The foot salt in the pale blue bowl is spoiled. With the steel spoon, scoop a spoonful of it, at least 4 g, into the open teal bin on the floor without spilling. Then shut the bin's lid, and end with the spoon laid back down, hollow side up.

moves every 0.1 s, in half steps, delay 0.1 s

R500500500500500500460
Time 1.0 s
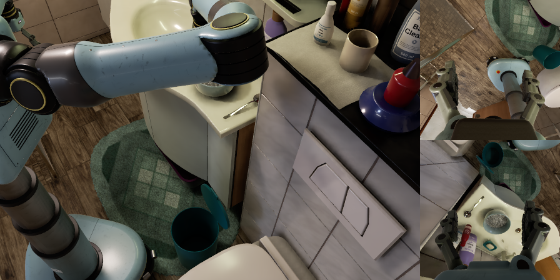C553 R500680444500600500403500523104e510597369 L339724520501600500597499477104e320692446

R504506500501492497460
R511514500504480494460
R519528503508462488460
R528544510511444480460
R529544512510446478460e505636470
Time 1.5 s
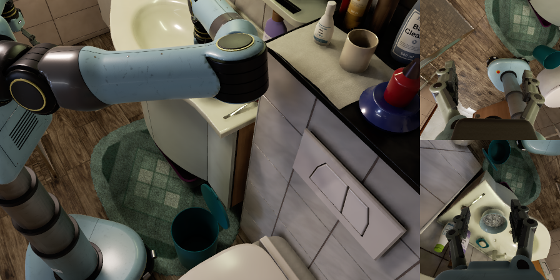C553 R504687445508599506400508496056e512609365 L339724520501600500597499477104e320692446

R518530512506460482471e494658476
R512522512504470483500
R509522511502472484500
R509520511502474484500
R512522512504472483500
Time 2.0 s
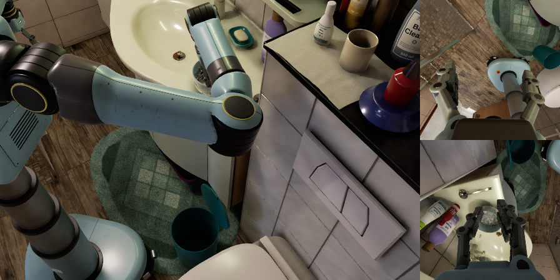C553 R507694448519597514409523466027e510637362 L339725520501600500597499477104e320692446

R518536518502456473500
R524548527498440464500
R526552530496434458500
R524552531495436457500
R518550534492442456500
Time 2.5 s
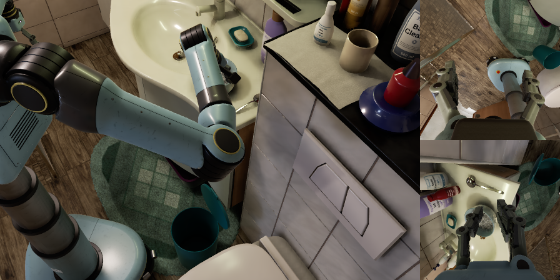C553 R514707455538588527450544426027e501661361 L339725520501600500597499477104e320692446

R513548538490446454500
R511546543485450454500
R512546545482452451500
R517544545476450447500
R522542543473450444500
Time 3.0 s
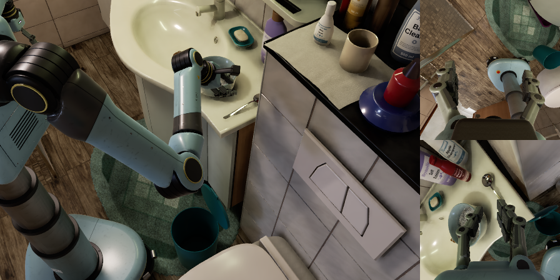C553 R518720466557573537511538408027e478687367 L339725520501600500597499477104e320692446

R531540537469452446500
R535538527469456450500
R530528516475466461500
R520518507483478475500
R510508502492490486500
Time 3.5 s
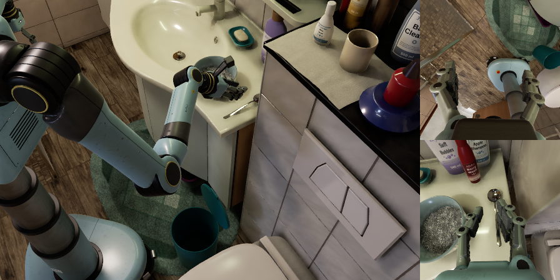C553 R525729473569558543552502415027e469694371 L339725520501600500597499477104e320692446

R503502501
hold
hold
R514520503
R528544506
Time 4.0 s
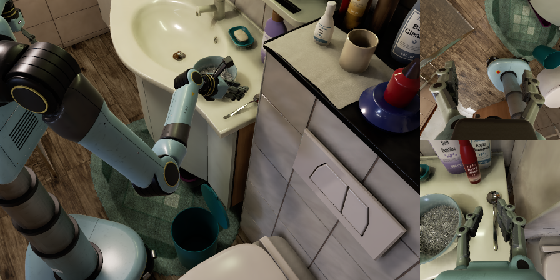C553 R527731473570557543553500415027e468694371 L339724520501600500597499477104e320692446

R534562508
R531566507
R522554506
R512538504
R505526502
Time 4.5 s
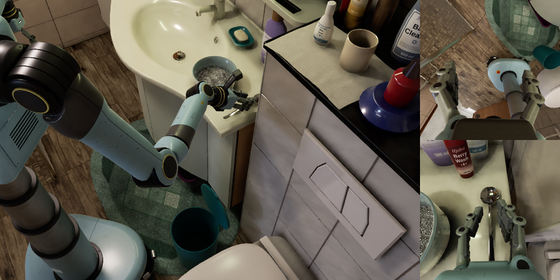C553 R533746475570557543553500415027e467695378 L339725520501600500597499477104e320692446

R503522501
R503512501
hold
R500502500
hold
R500502500500500500473
hold
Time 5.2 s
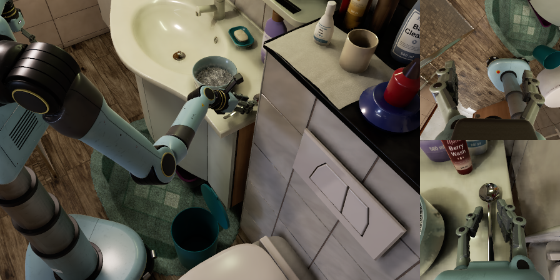C553 R534749475570557543553500415026e466695379 L339725520501600500597499477104e320692446

R500502500501500502500
hold
hold
hold
hold
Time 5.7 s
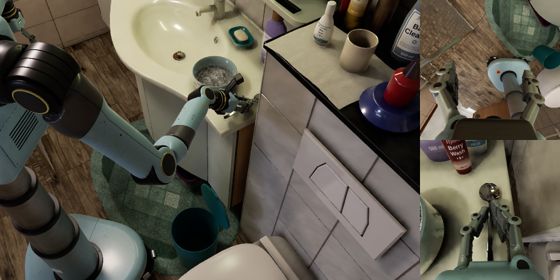C553 R534749475570557543553500415005e466695379 L339725520501600500597499477104e320692446

hold
R497472503495500509500
R490440508490500517500
R481420517485498526500
R466418523480496530500 L499498498
R450424531478492531500
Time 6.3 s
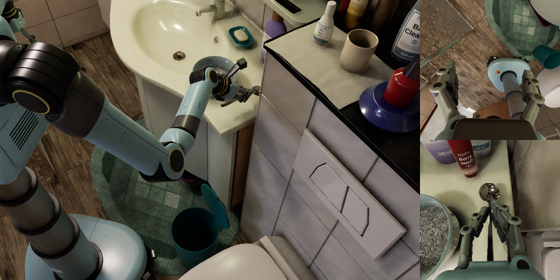C553 R530734478558573537554500416005e473691381 L339724519501600500597499477104e320692446

R436434539480488530500
R425450540478486531500
R421466535478486531500
R416478533477488529500
R413486532477488529500
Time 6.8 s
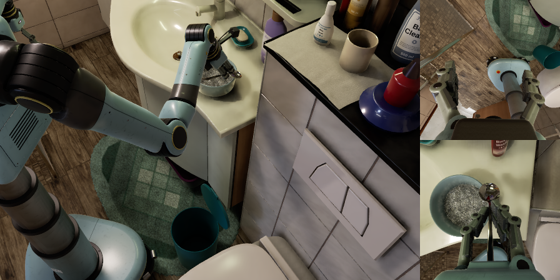C553 R510723488532592525563500422005e471689399 L339724519501600500597499477104e320692446

R418490527480490524500
R433494521484492520500
R462496512491494510500
R487498505497498503500
hold
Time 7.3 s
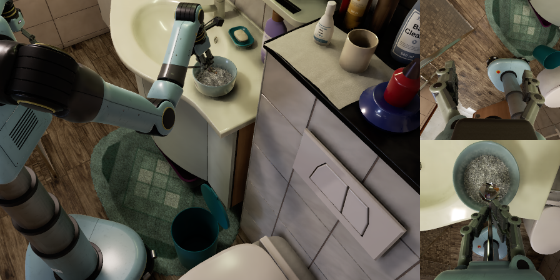C553 R496721493517597515567500426005e465687411 L339724519501600500597499477104e320692446

hold
R496514502494500507500
R495530504488500514500
R496544506488500514500
R498550505493500509500
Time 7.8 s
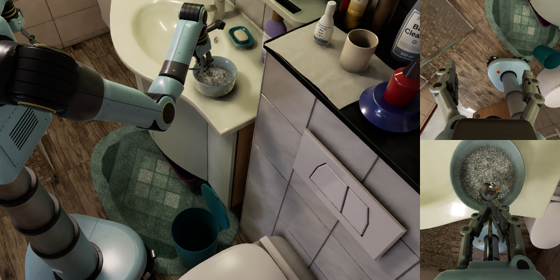C553 R495728494509599508567500426005e464685415 L339724520501600500597499477104e320692446

R502544506499500503500
R508536508505500496500
R513526510509500490500
R516518513512500486500
R517512515515500483500
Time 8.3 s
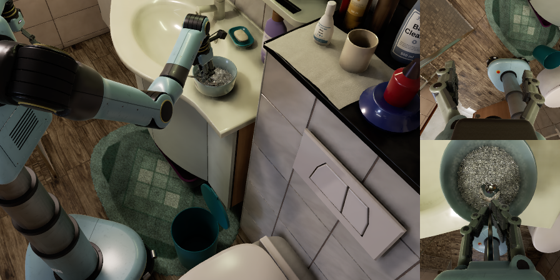C553 R498737496514598512567500426005e463686415 L339724519501600500597499477104e320692446

R517510515516500482500
R517508515516500482500
R517506515518500482500
R514502512519500479500
R508496508520500476500
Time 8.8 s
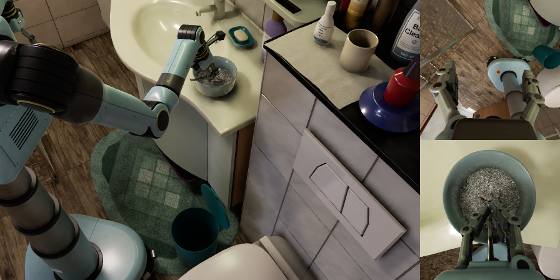C553 R502739500530591528568500426005e460691409 L339724520501600500597499477104e320692446

R500488500520500476500
R495482493521502478500
R490480491521500478500
R487480490520500476500
R486480488522500476500
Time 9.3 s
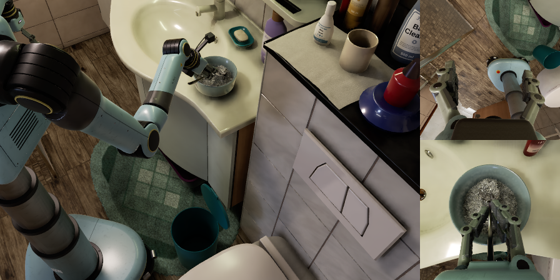C553 R501735499549575544567500426005e453698397 L339724519501600500597499477104e320692446

R486478486523500473500
R483478485525500472500
R482480484525502472500
R482484484522502476500
R486486486518500480500
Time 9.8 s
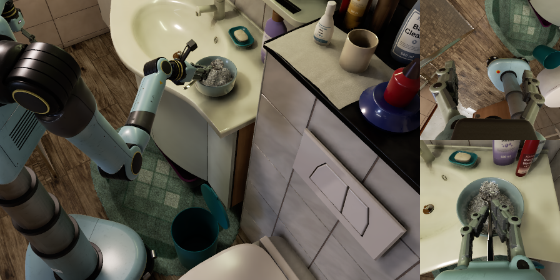C553 R496729495564550558567500426005e442703385 L339724519501600500597499477104e320692446

R492492492511500489500
hold
hold
hold
hold
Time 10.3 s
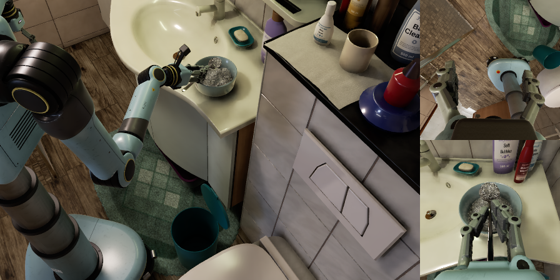C553 R495728494566544560567500426005e439703383 L339724520501600500597499477104e320692446

hold
R494498492
R488498481
R479498465
R473500451500500500500
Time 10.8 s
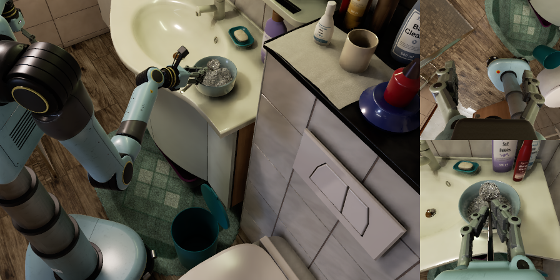C553 R493728490566544560567500426005e437704378 L339724520501600500597499477104e320692446

R469500441498500501500
R468500438
R469502435
R470506432500500500500
R472510427
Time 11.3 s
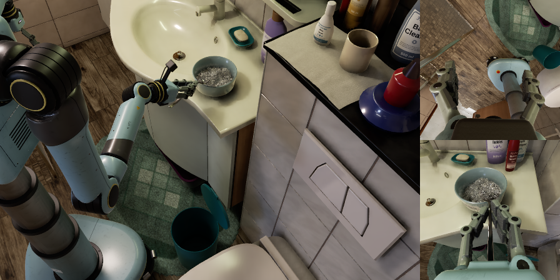C553 R484729473566545560567500426005e430703361 L339724519501600500597499477104e320692446

R473516425
R473522425
R473528425
R476534426
R479538429
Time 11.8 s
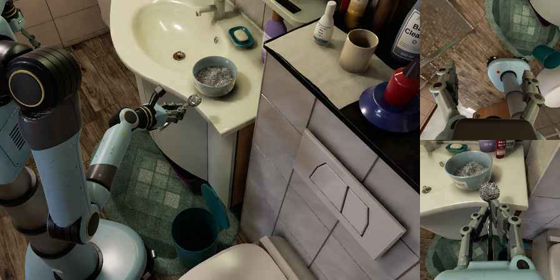C553 R477735452566545560567500426005e423697341 L339724519501600500597499477104e320692446

R480544430
R481548432
R485554437500502500500
R488560440
R490564444
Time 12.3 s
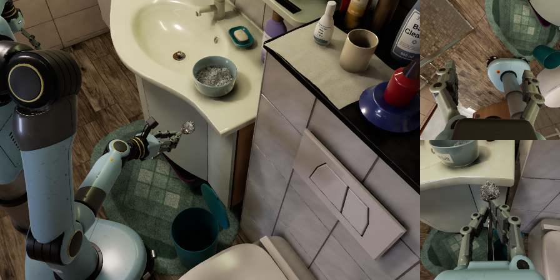C553 R472749434567545560567500426005e419691329 L339724519501600500597499477104e320692446

R491566447
R495570452
R497572456
R498574460
R500576463
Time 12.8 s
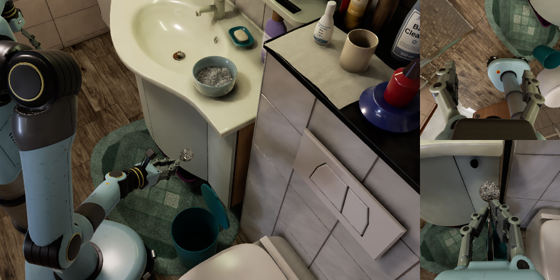C553 R471769421566545560567500426005e420690329 L339724519501600500597499477104e320692446

R501578467
R503578471
R504576474
R507570480498500501500
R505554487
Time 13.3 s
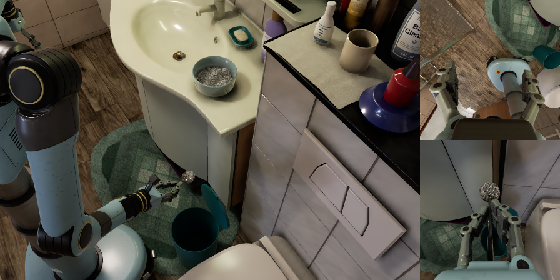C553 R471789413566545560568500426005e423696339 L339724519501600500597499477104e320692446

R503536492
R502522495
R503512497
hold
R500500500
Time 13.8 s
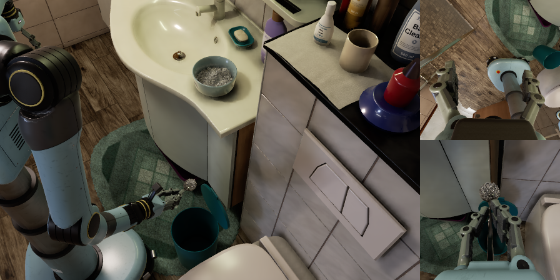C553 R472795412566546560567500426005e425698344 L339724519501600500597499477104e320692446

hold
hold
hold
R500500500 L500500500
R500506500e500508500 L500506500e500508500
R499516498e500516500 L500516500e500518500
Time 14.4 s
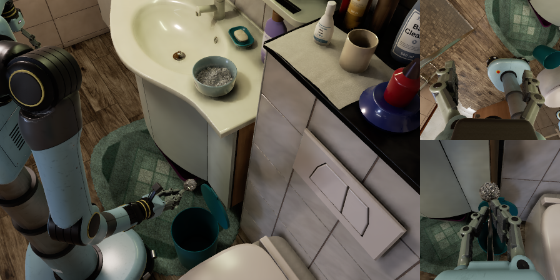C553 R472796412566546560567500426005e425699344 L339725520501600500597499477104e320693446

R499526498e500526500 L500526500e500528500
R500534500e500534500 L500534500e500536500
R500542500e501540502 L500542500e500542500
R499548498e501544508 L500548500e499544498
R499550498e502544510 L499550498e499544498
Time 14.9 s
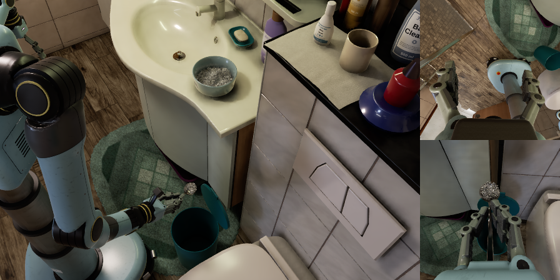C553 R472805412566546560567500426005e425709345 L339734520501600500597499477104e320703446

R500544500e502542504 L499544498e499544498
R500542500e501542502 L500542500e500544500
R500542500e501540502 L500542500e501542502
R500538500e499540498 L500540500e501542502
R499538498e499540498 L500540500e501542502
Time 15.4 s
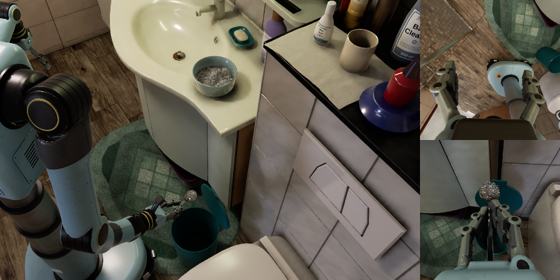C553 R472818412566546560567500426005e425720346 L339747519501600500597499477104e320715446

R499542498e501540502 L500542500e500542500
R500540500e501540502 L500540500e501542502
R500538500e499538498 L500538500e501542502
R499540498e500540500 L499540498e501544502
R499542498e501540502 L499546498e500544500
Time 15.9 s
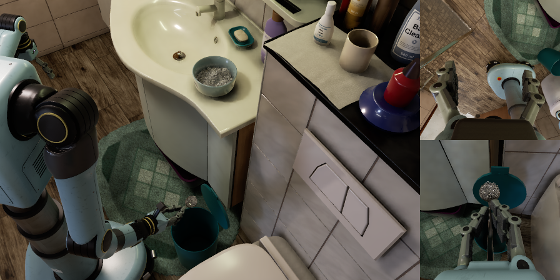C553 R472829412566546560567500426005e425731347 L339758519501600500597499477104e320727446

R500540500e500540500 L499546498498500501500e500544500
R500540500e500540500 L499546498e501544502
R499540498e500540500 L501550497498500501500e500546500
R499540498e500540500 L500552496e500546500
R500542500e501540502 L498554494496500502500e499546498
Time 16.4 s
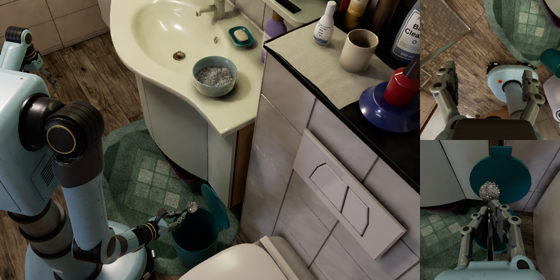C553 R472840411566546560567500426005e425743347 L339772519500600498597499477104e320740446

R501542502e502540504 L498556494e497546499
R500540500e501540502 L498554494496500500500e497546499
R500538500e500538500 L500552494e498546501
R500540500e501540502 L500554494496500502500e499546498
R501538502e500538500 L500552494e502546499
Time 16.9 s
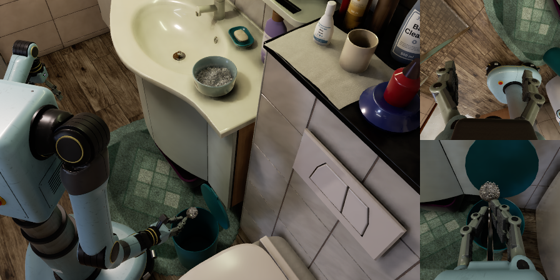C553 R472852411566546560567500426005e426754348 L338787517500600495597499477104e320752446

R501530502e499534492 L498544496498500501500e500546500
R500520500e498526490 L498530496498500501500e499536503
R498512501e498516496 L498516496e499520503
hold
R500500500
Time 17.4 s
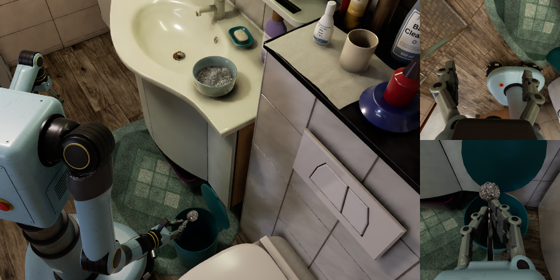C553 R472858412566546560567500426005e425760347 L338795516499600493597499477104e320760446

hold
hold
L500502500
R500502500
R497510499499500503500
R495520498495498504500
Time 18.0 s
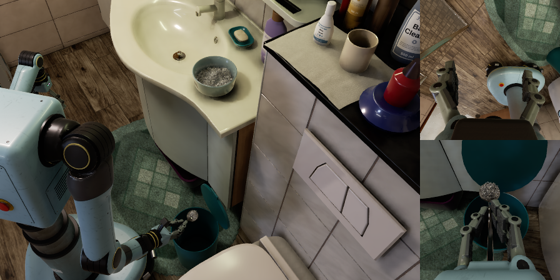C553 R472858412566546560567500426005e425760347 L338796516499600493597499477104e320760446

R494528496494498507500
R493534494493498509500
R491536495491498510500
R491534495492498508500
R493528494494500507500
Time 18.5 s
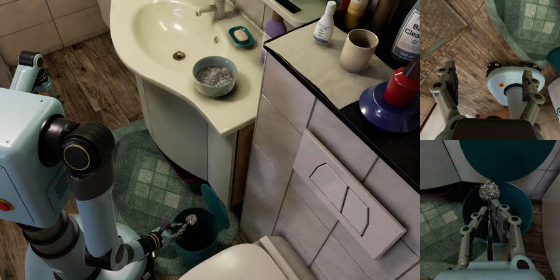C553 R470867411561554558569500427005e427762352 L338796516499600493597499477104e320760446

R497518497503506512500
R497508499522522526500
R500500500540538540500
R500498500550548548500
R499500498554550551500
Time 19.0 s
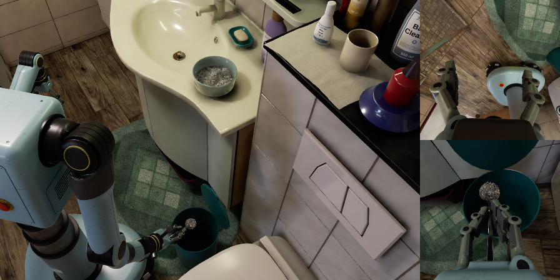C553 R469870410559557557549530418005e427762353 L338796516499600493597499477104e320760446

R499500498556552552500
R500498500556552552500
R500498500556552551500
R500500500554552551500
R500500500556550552500
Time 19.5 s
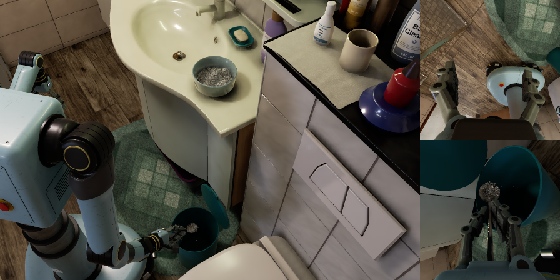C553 R469870410560557556483578440005e427762353 L338796516499600493597499477104e320760446

R500500500554548551500
R500500500547544545500
R500498500535534533500
R500498500518518516500
hold
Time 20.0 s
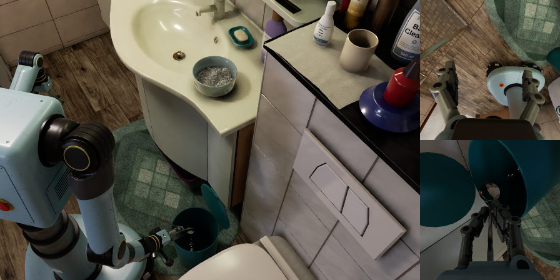C553 R469870410560557556437577489005e427762353 L338796516499600493597499477104e320760446

hold
hold
hold
R502498499
R506482498499502498500
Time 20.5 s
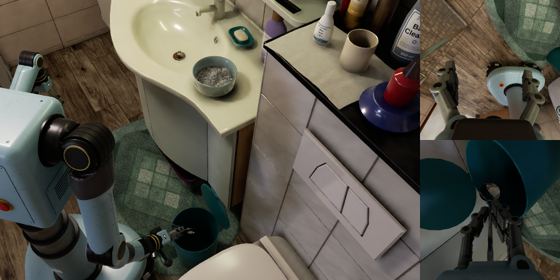C553 R469870410560557556436576490005e427762353 L338796516499600493597499477104e320760446

R513460495497504497500
R524434494494506496500
R533414495493508494500
R540406497492508492500
R545406499492508490500
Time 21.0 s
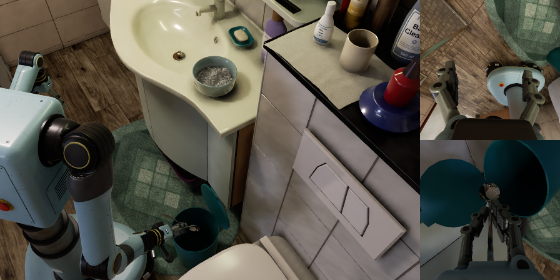C553 R475854409564558550438578489005e427754337 L338796516499600493597499477104e320760446

R549410503490508491500
R554412506489508494500
R560416508489506494500
R564424513487506495500
R570432523488504496500
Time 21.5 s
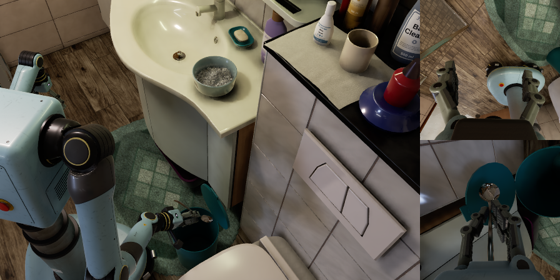C553 R490831410570560539441579485005e440746327 L338796516499600493597499477104e320760446

R574442532488504498500
R574454547487502501500
R572466559488500503500
R565480562487500505500
R557496559487500510500
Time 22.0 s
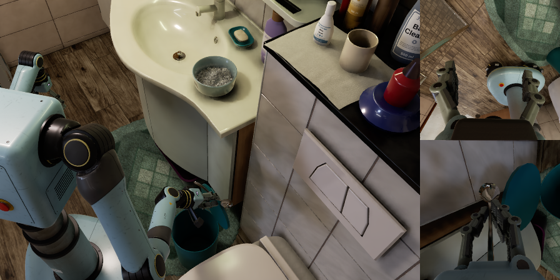C553 R510818422570565531440576476005e464745337 L338796516499600493597499477104e320760446

R548518554488500512500
R541536548488500512500
R532548541488498514500
R524552538488498514500
R519552531490498513500
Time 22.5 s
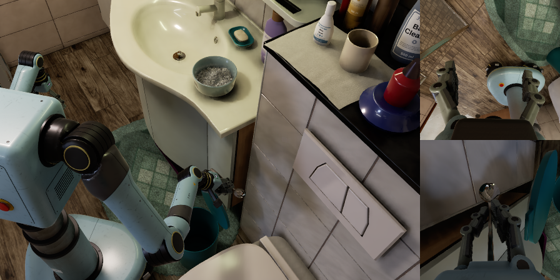C553 R521827436561576523432565467005e469753355 L338796516499600493597500477104e320760446

R512546523491498510500
R505526511496498506500
hold
hold
hold
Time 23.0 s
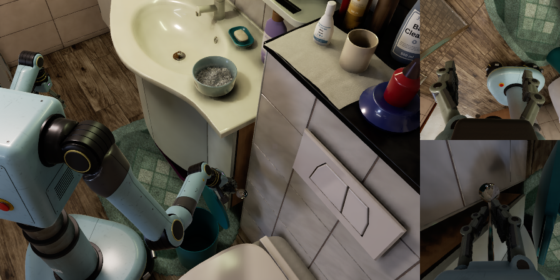C553 R523835440556580520428559463005e468755361 L338796516499600493597499477104e320760446

hold
R476494484498498490500
R449488467497496477500
R429490454496494469500
R417498446493494468500
